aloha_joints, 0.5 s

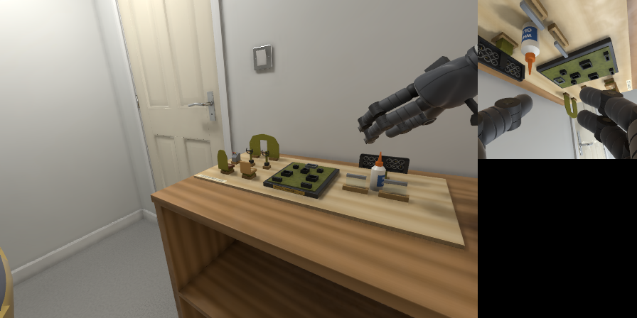R joints 117 77 -123 114 -35 21 -7, 736 -355 169, 35 66 -66, -82 56 13, 54, tips 0 -41 177, 15 36 178, -15 36 178. Torso joints 621. Base. Camera 170 -375 277, 77 56 -30, 57 -82 -7
[2.034, 1.343, -2.151, 1.996, -0.609, 0.359, -0.119, 0.35, 0.000, -0.041, 0.177, 0.015, 0.036, 0.178, -0.015, 0.036, 0.178, 0.621, 0.000, 0.000, 0.000]

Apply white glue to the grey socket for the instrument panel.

[1.902, 1.397, -2.170, 1.870, -0.404, 0.497, -0.397, 0.26, 0.000, -0.036, 0.176, 0.015, 0.034, 0.178, -0.015, 0.034, 0.178, 0.621, 0.000, 0.000, 0.000]
